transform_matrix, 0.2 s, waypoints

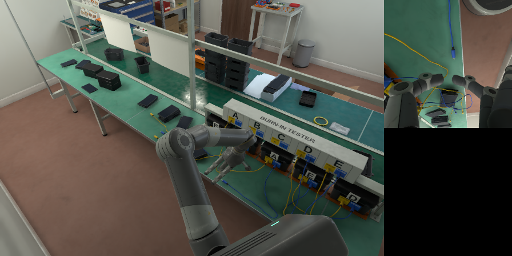R 349 -483 856, 25 -2 -97, 24 97 5, 17, tips 0 -21 158, 30 125 157, 0 19 160, -30 123 159. Base. Camera -42 220 1868, 49 -55 -68, -76 -65 -3
matrix: -0.938 0.238 0.250 0.349 0.242 0.970 -0.016 -0.483 -0.247 0.045 -0.968 0.856; gripper: 0.017; thumb: 0.000 -0.021 0.158; index: 0.030 0.125 0.157; middle: 0.000 0.019 0.160; ring: -0.030 0.123 0.159
base: 0.000 0.000 0.000

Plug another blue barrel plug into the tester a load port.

matrix: -0.968 0.049 0.245 0.325 0.057 0.998 0.024 -0.462 -0.243 0.038 -0.969 0.839; gripper: 0.016; middle: 0.000 0.018 0.160; ring: -0.030 0.125 0.157
